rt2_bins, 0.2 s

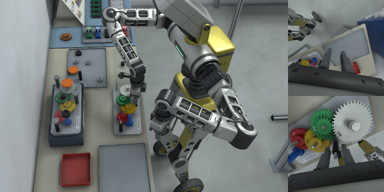R 295 -37 914, 0 0 -100, -52 -85 0, 33. L 333 325 1122, 0 0 -100, 80 59 1, 26. Base. Camera 726 1016 2261, -27 -60 -76, -93 36 5

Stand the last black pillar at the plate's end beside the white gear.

0 128 128 134 128 128 128 180 128 128 128 128 128 128 195 128 128 128
